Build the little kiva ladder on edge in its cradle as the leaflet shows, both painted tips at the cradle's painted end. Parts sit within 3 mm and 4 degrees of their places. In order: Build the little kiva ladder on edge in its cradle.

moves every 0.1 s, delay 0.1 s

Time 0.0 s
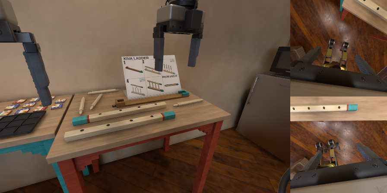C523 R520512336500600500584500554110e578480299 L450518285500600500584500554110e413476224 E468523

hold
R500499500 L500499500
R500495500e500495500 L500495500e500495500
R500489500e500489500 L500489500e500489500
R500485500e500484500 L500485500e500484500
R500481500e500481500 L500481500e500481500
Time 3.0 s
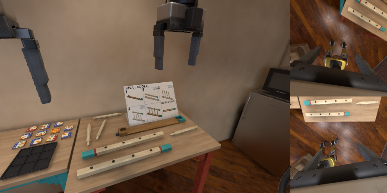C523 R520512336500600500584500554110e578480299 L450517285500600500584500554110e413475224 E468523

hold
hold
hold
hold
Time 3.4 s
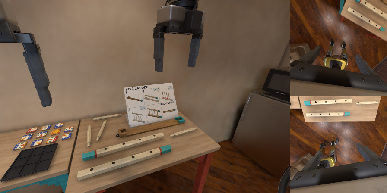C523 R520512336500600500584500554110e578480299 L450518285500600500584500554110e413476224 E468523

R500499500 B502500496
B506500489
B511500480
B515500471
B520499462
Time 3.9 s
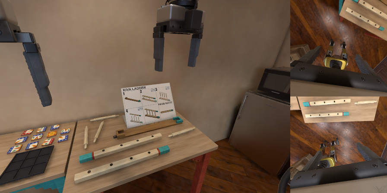C523 R520512336500600500584500554110e578480299 L450518285500600500584500554110e413476227 E468523

R501500500 B524499453
L501500502 B528499446
B532498440
B535498434
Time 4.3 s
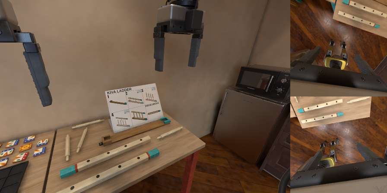C523 R521512336500600500584500554110e579480299 L450518285500600500584500554110e413476229 E468523

R501500501 B537497429
B539497425
B541497422
B541497420
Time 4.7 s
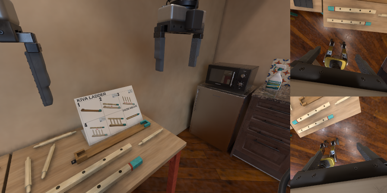C523 R521512336500600500584500554110e578480299 L450518285500600500584500554110e414476225 E468523

B542497420
B542497420
B541497421
B540497423
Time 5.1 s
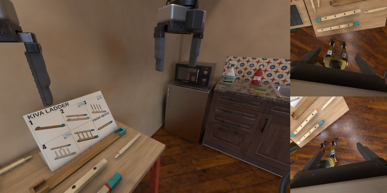C523 R521512336500600500584500554110e578480299 L450518285500600500584500554110e414476225 E468523

B538497427
B535498432
B532498437
B530498443
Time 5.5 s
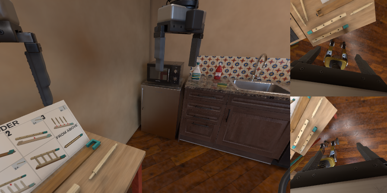C523 R521512336500600500584500554110e578480298 L450518285500600500584500554110e414476225 E468523

B526499450
B522500458
R499500499 B517500467
B513499476
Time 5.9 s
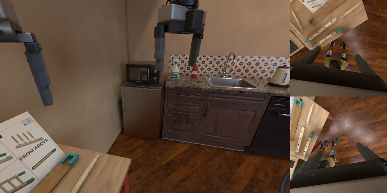C523 R521512336500600500584500554110e578480298 L450518285500600500584500554110e414476224 E468523

L500500499 B508500484
L500500499 B504500493
R499499499
hold
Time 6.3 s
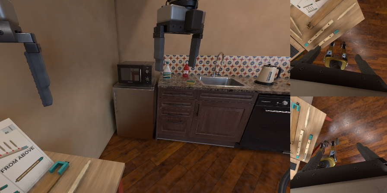C523 R521512336500600500584500554110e578480298 L450518285500600500584500554110e413476224 E468523

hold
hold
E506502
E524509
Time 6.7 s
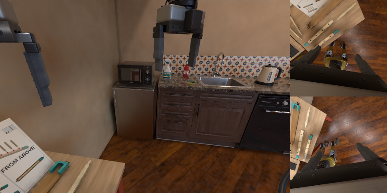C523 R521512336500600500585500553110e578480298 L450518285500600500585500553110e413476225 E468523

E553520
E586532
E615543
E637550
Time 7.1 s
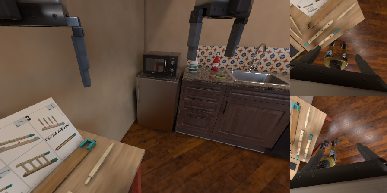C528 R546510328500600500595500531110e593478278 L465516296500600500595500531110e415474247 E482529

E648554
E648555
E637551
E615543
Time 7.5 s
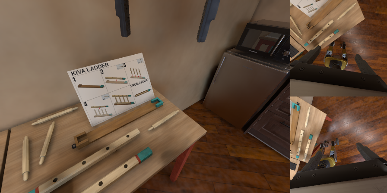C543 R599505278500600500593500462110e602473210 L517511306500600500593500463110e446469300 E523544

E585531
E550518
hold
hold
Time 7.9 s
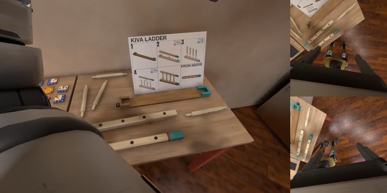C549 R608503250500600500578500438110e592471183 L537509300500600500579500438110e468467314 E539550

hold
hold
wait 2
L495508502499501501460
L490518504498502503460
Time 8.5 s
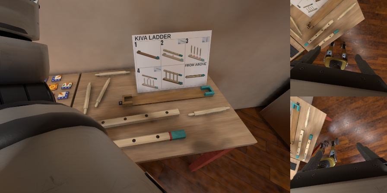C550 R608503248500600500577500437110e591471182 L538509299500600500578500437110e469467315 E540550

L481533509494505507460
L474545512491509510486e490520525
L470551513490511511500e490524526
L468551512489512512500e492528526
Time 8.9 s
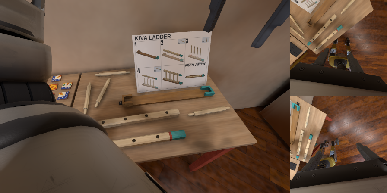C550 R608503248500600500577500437110e591471182 L530522302490599492572502431061e465473323 E540550

L468552513489512512500e493530525
L468552514490512511500e493530522
L468552514491512509500e492529519
L469552514492512507500e490529517
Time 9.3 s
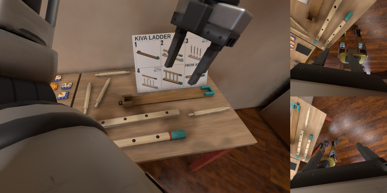C550 R608503248500600500577500437110e591471182 L516545308471593480558500419061e462486333 E540550

L469552514494511505500e489529515
L469552514495511504500e488529513
L469553515496511503500e487529511
L470553515497510501500e483536511
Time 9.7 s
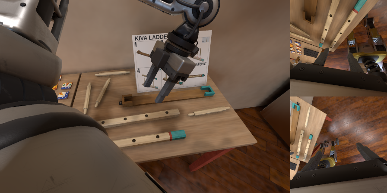C550 R608503248500600500577500437110e591471182 L500571315458588476541495409061e455502341 E540550

L471553515499510499500e480539509
L472554515502509497500e475538506
L473555514504509495500e474534502
L475554514506508494500e474531499
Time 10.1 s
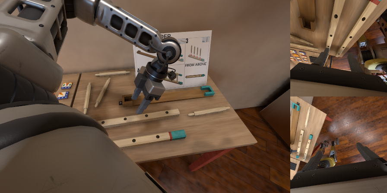C550 R608504248500600500577500437110e591471182 L487596321457588482528494404061e445519344 E540550

L480548512506506494500e480526497
L486539509506504495500
L493526505504502497500
L498514501
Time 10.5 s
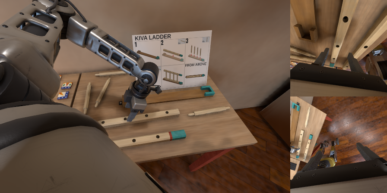C550 R608503248500600500577500437110e591471182 L480613325462592492519499402061e440526343 E540550

L500506500
hold
hold
L500507500
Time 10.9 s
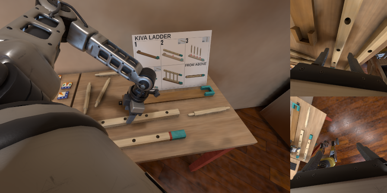C550 R608503248500600500577500437110e591471182 L479617325463593493519500402061e440528343 E540550

L501515500
L501522500e505516500
L500525500e503520499
L499520500e504512500
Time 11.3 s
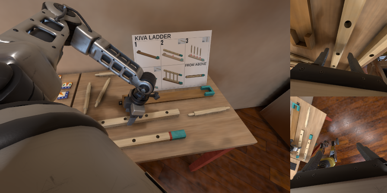C550 R608503248500600500577500437110e591471182 L479623325463593493519500402061e442532343 E540550

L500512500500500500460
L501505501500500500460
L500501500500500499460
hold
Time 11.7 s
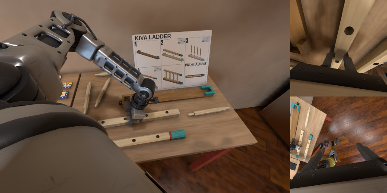C550 R608503248500600500577500437110e591471182 L479629326463592493519500402032e443535343 E540550

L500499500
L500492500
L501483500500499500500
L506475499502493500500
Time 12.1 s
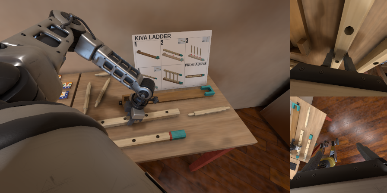C550 R608503248500600500577500437110e591471182 L479627325463593493519500402032e442534343 E540550

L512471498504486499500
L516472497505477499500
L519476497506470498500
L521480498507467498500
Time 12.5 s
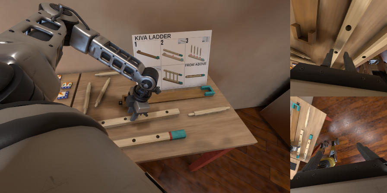C550 R608503248500600500577500437110e591471182 L484616325466594491539505408025e440530343 E540550

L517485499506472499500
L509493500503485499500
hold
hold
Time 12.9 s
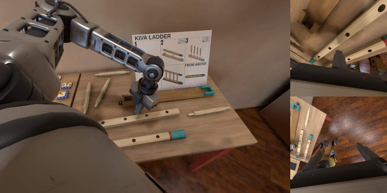C550 R608503248500600500577500437110e591471182 L491610324473595487571511430000e440529343 E540550

L493503500499504500540
L485505500498509501540
L481504500495521502540
L482503501492531503523
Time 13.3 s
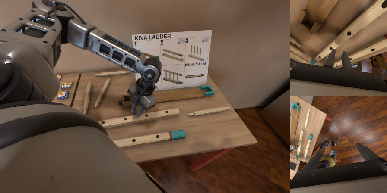C550 R608503248500600500577500437110e591471182 L487611324472595487566510426037e438529343 E540550

L485507501492530502500
L488511502493524501500
L493513501496514500500
L498511500
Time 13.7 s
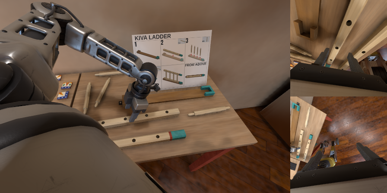C550 R608503248500600500577500437110e591471182 L480615325464593490527500404060e437531342 E540550

L500506500
hold
hold
hold
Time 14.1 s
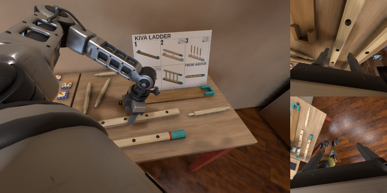C550 R608503248500600500577500437110e591471182 L480617325464593490526500403060e438532342 E540550

L499507501500502501500
L498515501500504501500
L498522501500504500500
L499525501500503500500e509507502
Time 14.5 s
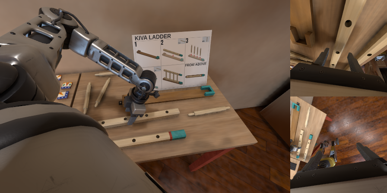C550 R608503248500600500577500437110e591471182 L480621325463593492522500403060e439533343 E540550

L499520501
L500512500500501500460
L500505500500500499460
L500501500500500499460
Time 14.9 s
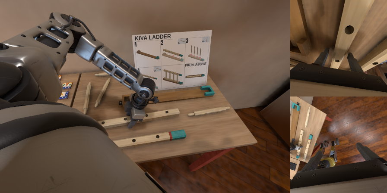C550 R608503248500600500577500437110e591471182 L479629325463593492520500402031e442536343 E540550

L500500500501500500469
L500499500
L500492500500500500500
L501482500500499500500
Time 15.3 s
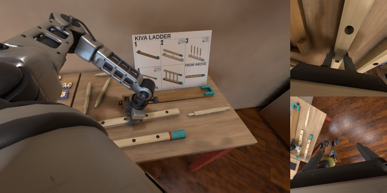C550 R608503248500600500577500437110e591471182 L479628325463593493520500402032e442536343 E540550

L504471500501495499500
L508465500503489499500
L514467500506480498500
L519474500507472496500
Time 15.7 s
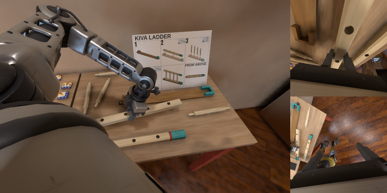C550 R608503248500600500577500437110e591471182 L482616325466593492532504405032e438532343 E540550

L520481501508468496500
L519485502507467496500e500494500
L520488503507467496500e500493501
L520490504507466496500
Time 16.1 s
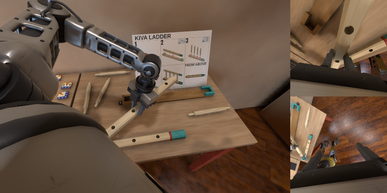C550 R608502248500600500577500437110e591471182 L491607326478597488578510438032e437527342 E540550

L520490506506466496500
L521491507505466496500
L521492509504466497500
L521493511504467497500
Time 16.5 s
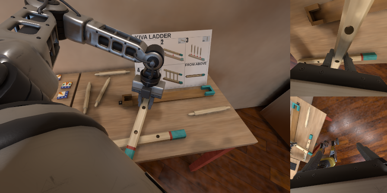C550 R608502248500600500577500437110e591471182 L499603329488599488598509480032e437527342 E540550

L521494514503467496500
L520495515502466496500e503497501
L520496517502466496500e504497502
L521497520502466495500e504499501
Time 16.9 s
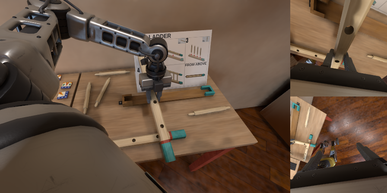C550 R608503248500600500577500437110e591471182 L508602335500599489595504532032e439527343 E540550

L521499521501466495500e504500502
L520500522500466494500
L519502523499467494500
L519504524499467493500
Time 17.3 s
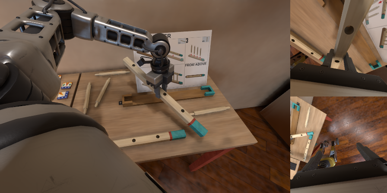C550 R608503248500600500577500437110e591471182 L517602345513599493565497575032e441527343 E540550

L520507524498467493500
L519511524497467492500
L519514524496468491500
L518517524496470490500
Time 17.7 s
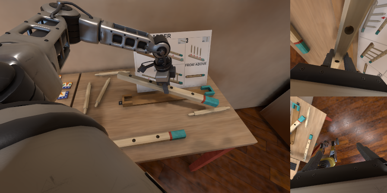C550 R608503248500600500577500437110e591471182 L527607357528596501513496599032e444532344 E540550

L515521520497475491500
L511522516497482493500
L507517509498491496500e507507500
L502511503e504503500
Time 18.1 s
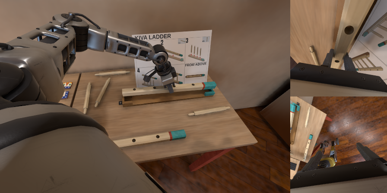C550 R608503248500600500577500437110e591471182 L532616364537593505485500599032e447537344 E540550

L500506500e501500500
L499502499500500500500
hold
L500499500
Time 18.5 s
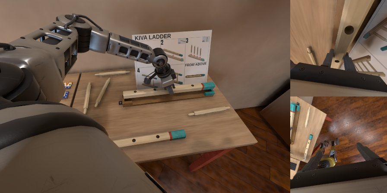C550 R608503248500600500577500437110e591471182 L532618364537593506485500599032e448537344 E540550

L500500500
L500505500
L500511499
L500515499
L500515500501499501500
